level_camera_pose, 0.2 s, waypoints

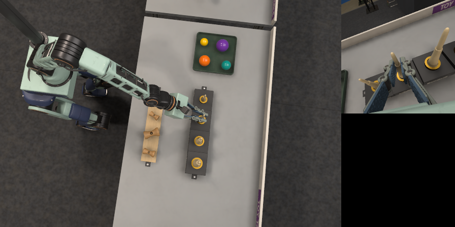R 134 1371 226, 75 63 -19, -25 0 -97, 14. Base. Camera 1499, 0 98 17, 100 0 0
R534843307575563481475500403014 B500500500

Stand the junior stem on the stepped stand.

R534844307575563482476500403000
